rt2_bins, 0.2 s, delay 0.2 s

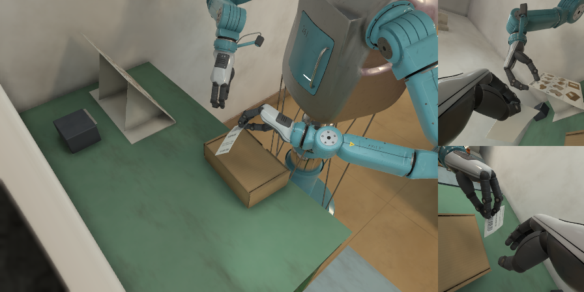R 424 83 260, -1 2 -100, 57 82 1, 25, tips 15 27 125, 21 67 125, 4 67 125. L 386 178 245, 60 -51 -61, -48 38 -79, 0, tips 16 -39 124, 22 -50 126, 4 -52 126. Base. Camera 639 766 849, -19 -64 -74, -96 27 2

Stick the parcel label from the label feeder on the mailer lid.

0 132 121 103 127 131 173 187 128 128 128 128 128 128 128 128 128 112 118 108 118 110 109 255 128 128 128 128 128 128 128 128 128 128 128 128
